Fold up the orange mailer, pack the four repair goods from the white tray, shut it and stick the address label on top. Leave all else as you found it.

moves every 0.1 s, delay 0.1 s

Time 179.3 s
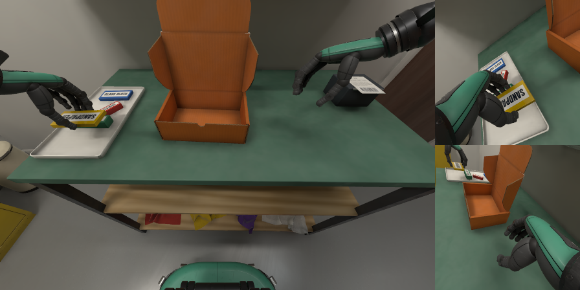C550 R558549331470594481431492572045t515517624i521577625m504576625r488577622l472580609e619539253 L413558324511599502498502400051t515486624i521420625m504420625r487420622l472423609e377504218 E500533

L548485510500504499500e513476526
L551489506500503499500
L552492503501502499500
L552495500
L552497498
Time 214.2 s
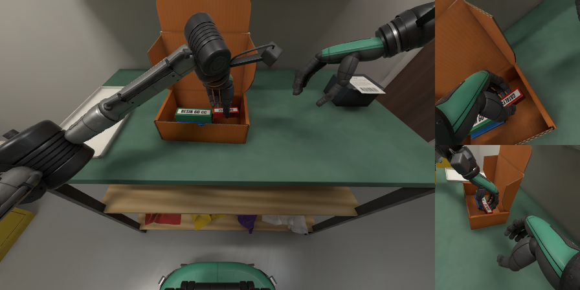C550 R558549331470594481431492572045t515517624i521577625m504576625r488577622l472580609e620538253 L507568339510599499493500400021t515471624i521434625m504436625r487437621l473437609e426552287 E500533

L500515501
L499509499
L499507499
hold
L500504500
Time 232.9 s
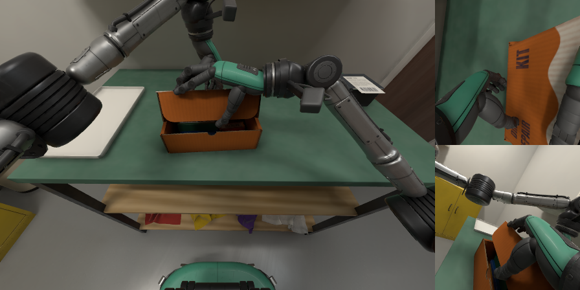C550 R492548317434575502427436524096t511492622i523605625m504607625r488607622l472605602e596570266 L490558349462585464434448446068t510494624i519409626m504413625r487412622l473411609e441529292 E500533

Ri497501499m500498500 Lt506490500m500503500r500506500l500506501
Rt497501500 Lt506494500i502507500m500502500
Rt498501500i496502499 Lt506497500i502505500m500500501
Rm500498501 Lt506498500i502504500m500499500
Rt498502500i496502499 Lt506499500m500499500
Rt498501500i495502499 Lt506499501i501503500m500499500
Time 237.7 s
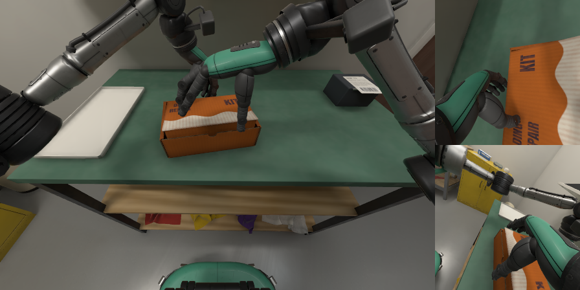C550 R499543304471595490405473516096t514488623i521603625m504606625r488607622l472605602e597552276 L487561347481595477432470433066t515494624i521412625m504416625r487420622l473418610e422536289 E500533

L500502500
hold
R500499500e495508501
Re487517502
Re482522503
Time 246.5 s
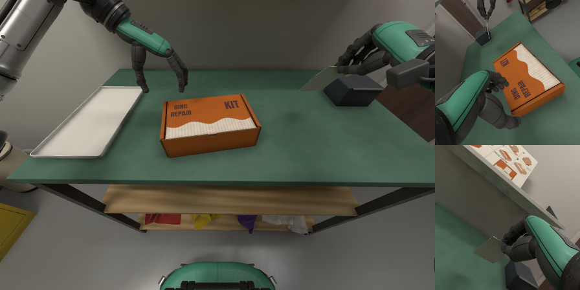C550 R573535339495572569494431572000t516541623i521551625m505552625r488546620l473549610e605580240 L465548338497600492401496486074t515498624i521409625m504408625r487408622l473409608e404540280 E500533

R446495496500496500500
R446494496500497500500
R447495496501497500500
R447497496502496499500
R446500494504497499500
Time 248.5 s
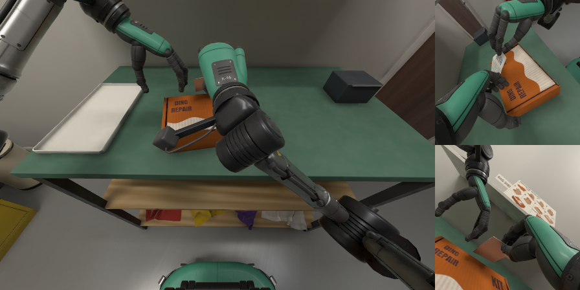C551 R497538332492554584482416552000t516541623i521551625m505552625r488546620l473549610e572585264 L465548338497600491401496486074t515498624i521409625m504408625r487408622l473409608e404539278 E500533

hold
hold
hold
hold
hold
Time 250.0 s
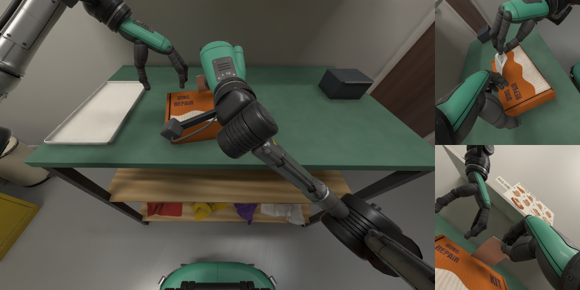C550 R498539340494553585479416550000t516541623i521551625m505552625r488546620l473549610e573585266 L465548344498600492403497477074t515498624i521409625m504408625r487408622l473409608e406539281 E500533

R501519491
R503521487e512508485 L507500500
R503521486500500501500 L525504504
R503521487499500502500 L539509507
R503518488499500502500 L543513507
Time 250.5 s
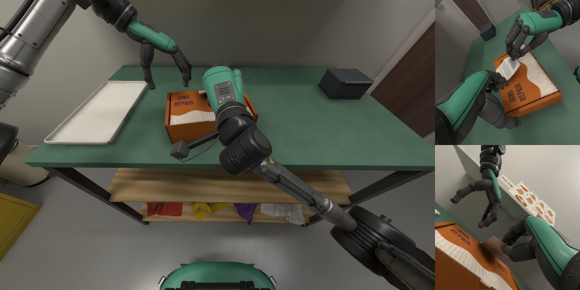C550 R499550337495552585477416549000t516541623i521551625m505552625r488546620l473549610e577588259 L469549346499600492403497475074t515498624i521409625m504408625r487408622l473409608e409539283 E500533

R502514491499500502500 L534516505
R500506495 L517516502
L504516501
L499514500
R500500500 L499511499
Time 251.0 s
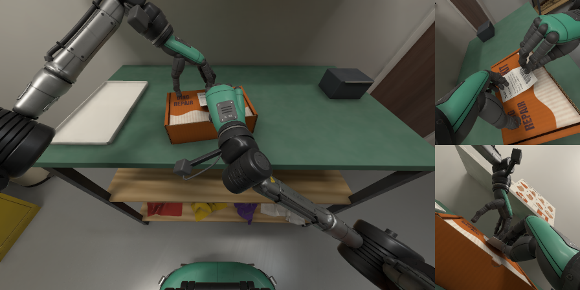C550 R499556333493553585480416550000t516541623i521551625m505552625r488546620l473549610e579591254 L483558348498600492403496475074t515498624i521409625m504408625r487408622l473409608e417542286 E500533

L500508499
hold
Lm500499502
hold
hold
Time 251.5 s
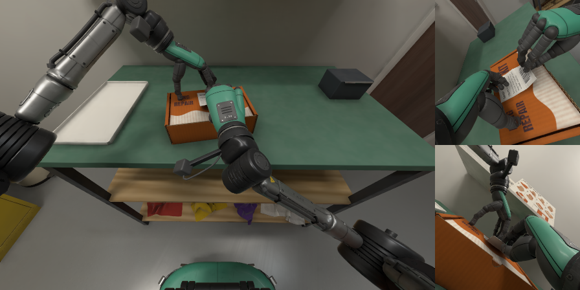C550 R499556333493553585480416550000t516541623i521552625m505552624r488546620l473549610e579591254 L484559349500600494403499475074t515498624i521409625m504409624r487408622l473409608e416544286 E500533

hold
Lm501498502
R501500501
Lm501497502
Lm501497502
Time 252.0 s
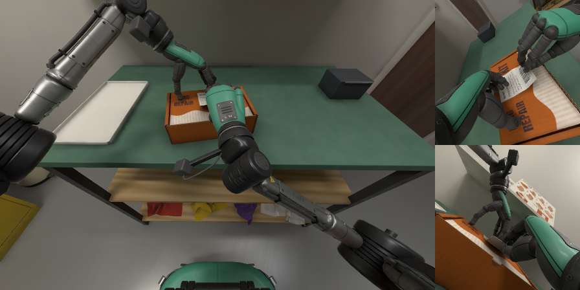C550 R499556333493553585480416550000t516541623i521552625m505552624r488546620l473549610e579591254 L484559349500600494403499475074t515498624i521409625m504409624r487408622l473409608e416544286 E500533

L499507500
Rt500510497i499491497m500497499 Lm500497502
Rt500504499i500496499m500499500
R500499501t500499500i500501500m500501500 Lm500496502
Rr500501500l500501500
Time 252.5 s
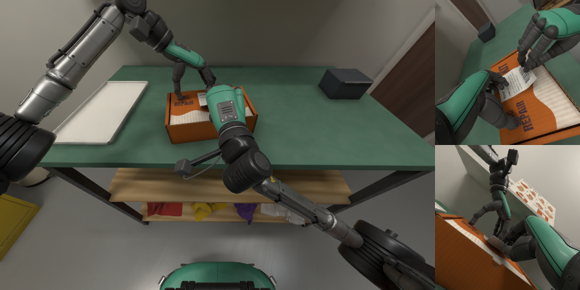C550 R500556333493553585480416550000t516540624i521552625m505552625r488546620l473549610e579591254 L483559349500600494403499475074t515498624i521409625m504409625r487408622l473409608e416544286 E500533

Rt500499500i500502500m500502500r500503500l500503500 Lm500496502
Rt500498500i500503500m500503500r500503500l500504500
Rt500495500i500505500m500506500r500506500l500505500
Rt499489500i500510500m500509500r500514501l500513500 Lm500495502
Rt499488500m500508500l500510500
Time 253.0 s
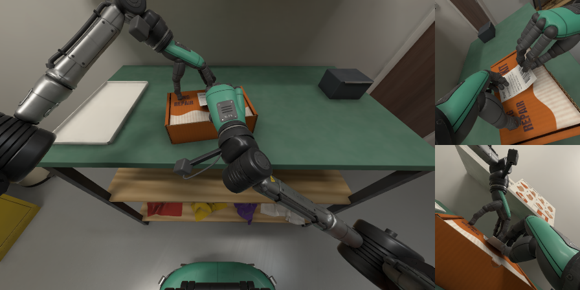C550 R499556333493553585480416550003t516537624i521555625m505556625r488550620l473553609e579591254 L483559349501600494403499475074t515498624i521409625m504409625r487408622l473409608e416544286 E500533

Rt498489500m500505501r499510501
R501500501t498493500l500505500
hold
R501499500t500503501 Lm500495501
R501499496500500502500t501505501
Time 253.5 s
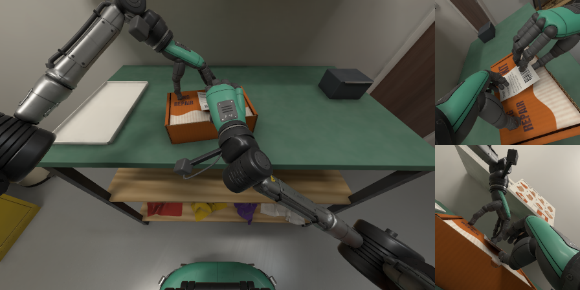C550 R500556333493553585480416550026t514523624i522564625m505564626r487564622l473566610e579591254 L483559349501600494403499475074t515498624i521409625m504408626r487408622l473409608e416544286 E500533

R502498489500500504500t501505500
R504498483499500504500
R505495480498500504500t500502500e505502492
R504485486496500505500e496500503
R503473497492500506500e483498516
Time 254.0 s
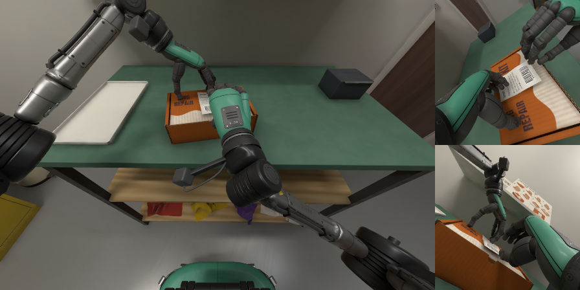C550 R501554326490553584484416551020t515529624i522564625m505564626r487565622l473567610e581592251 L483559349501600494403499475075t515498624i521409625m504408626r487408622l473409608e416544286 E500533

R512471513490496504500e494489523
R526473528490491500500 Le499497500
R536476535490488497500 L501501500
R539478537491487497500 L502492500
R540485536491485496500 L504490490m500497500
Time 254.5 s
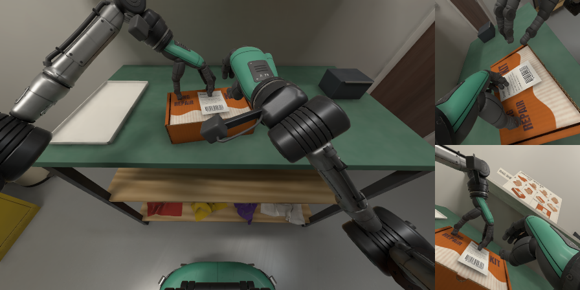C550 R510540333480566572481425563019t515530625i522564625m505564626r487565622l473567610e584584261 L483558348500600494403498475075t515498624i521409625m504407626r487408622l473409608e415542285 E500533

R543493535491484496500 L504492477m500502499
R545498533491483496500 L503500476m500504499
R547502533491482495500 L502508484
R548506533490482494500e514474506 L501512493
R547509530489482493500e502477514 L500511499
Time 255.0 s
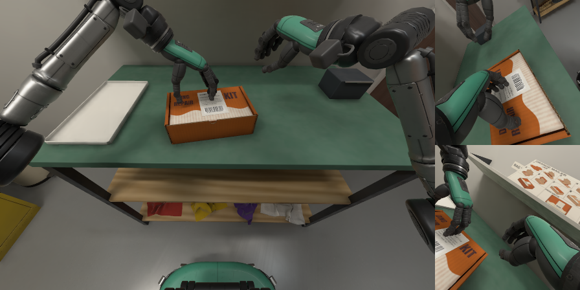C550 R533537351467579551455439565019t515530625i522564625m505564626r487565622l473567610e603567262 L485557340498600493403497475075t515498624i521409625m504407626r487408622l473408608e412544284 E500533

R530506518493487494500 L500506500
R511502506
L499499499
R499501500500500500500 L500491496
L503488487
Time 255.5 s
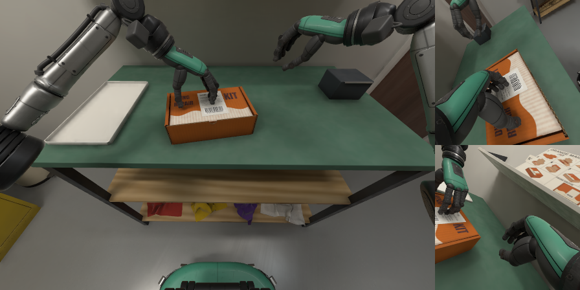C550 R547539359465587536439450561019t515530625i522564625m505564626r487565622l473567610e603561266 L485559339499600493403497475075t515498624i521409625m504408625r487408622l473408608e411545283 E500533

R500500500 L504491476
L503501476
L502509485
L501512493
L500510498
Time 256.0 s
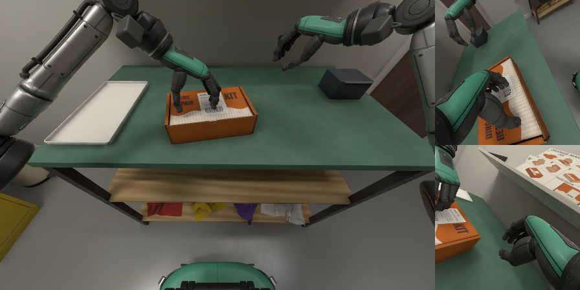C550 R547540359465586536439450561019t515530625i522564625m505564626r487565622l473567610e603561266 L487558330498600493403497475075t515498624i521409625m504408626r487408622l473408608e408546281 E500533

L500506500
hold
hold
hold
R500500500t500496500i499504500m499504500r500504500l500504500 L498493500499499501500
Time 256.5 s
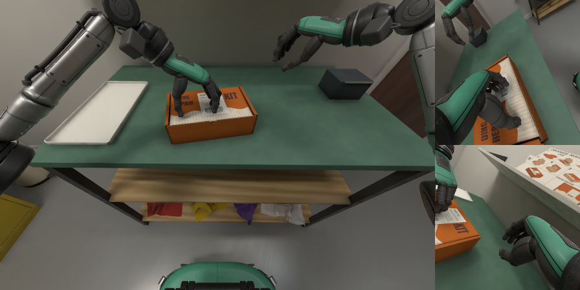C550 R547540359465586536439450561019t515530625i522564625m505564626r487565622l473567610e603561266 L487560330499600493403498475074t515498624i521409625m504408625r487408622l473408608e407548280 E500533

Rt500490500i499510500m499510500r500510500l500509500 L493482499
Rt500486500i500514500m500514500r500512500l500513500 L476476498501496500500
Rt500484500i500516500m500516500r500513500l500515500 L459477495503493498500e470491481
Rr500511500 L450479494504492497500e465492474
Rl500505499 L449480494503492497500e467494471
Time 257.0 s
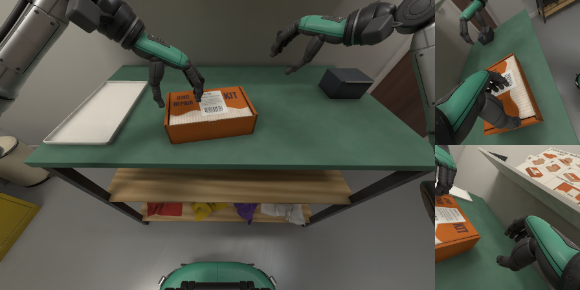C550 R547540358465586536439450561053t515513625i521581626m504581626r487580622l473584610e603561266 L474550328501600496405500468075t515498624i521409625m504408626r487408622l473408608e400544276 E500533

L450481494503491498500
L451482495503491498500
L451482495503492498500
L453483495503493498500
L471489496502495499500
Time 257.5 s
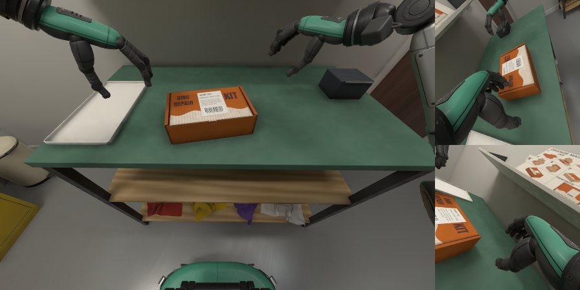C550 R547540359465586536439450561059t515510625i521584625m504584626r487585622l473586609e603561266 L447540326507600503412507453075t515498624i521409625m504408626r487408622l473408608e384541260 E500533

L491496499
hold
hold
hold
hold
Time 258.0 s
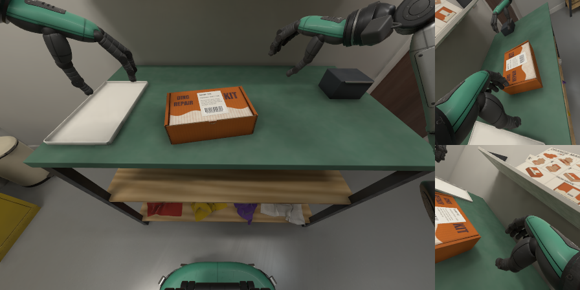C550 R547540359465587536439450561059t515510625i521584625m504584626r487585622l473587609e603561266 L442538326507600504413508451075t515498624i521409625m504408626r487408622l473408608e381539255 E500533

R500499499 L500500499
R500499499 L500500499
hold
hold
R500500499
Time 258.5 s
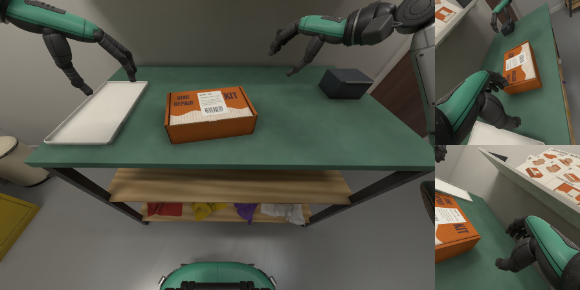C550 R547539358465587536439450561059t515510625i521584625m504584626r487585622l473587609e603561266 L442538325507600504413508451075t515498624i521409625m504408626r487408622l473408608e381540255 E500533

hold
hold
hold
hold
hold
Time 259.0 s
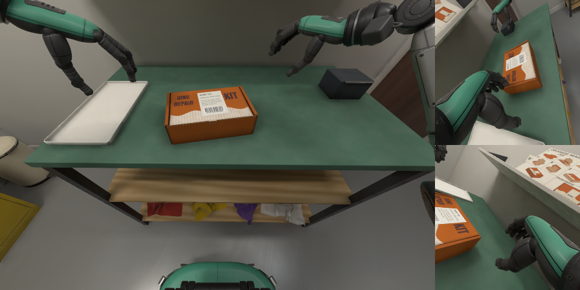C550 R547540358465587536439450561059t515510625i521584625m504584626r487585622l473587609e603561266 L442538325507600504413508451075t515498624i521409625m504408626r487408622l473408608e381539255 E500533

done
